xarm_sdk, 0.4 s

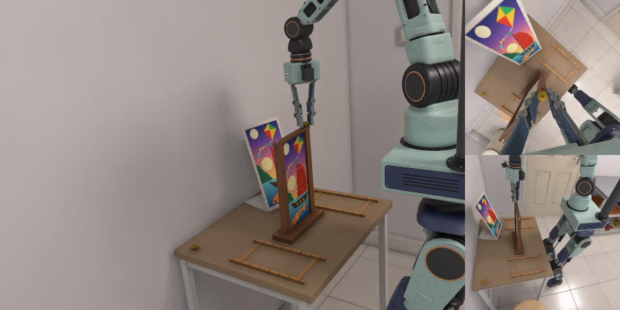R 429 -77 340, 0 0 -100, -58 -82 0, 23. Base. Camera -257 1105 703, 61 -72 -32, -78 -61 -12
arm.set_servo_cartesian([428.7, -77.2, 340.1, -179.9, 0.0, -35.2])
arm.set_gripper_position(143)
base.move(0.0, 0.0, 0.0)

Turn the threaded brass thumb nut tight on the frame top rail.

arm.set_servo_cartesian([429.2, -78.6, 340.1, -179.9, 0.1, -86.5])
arm.set_gripper_position(2)
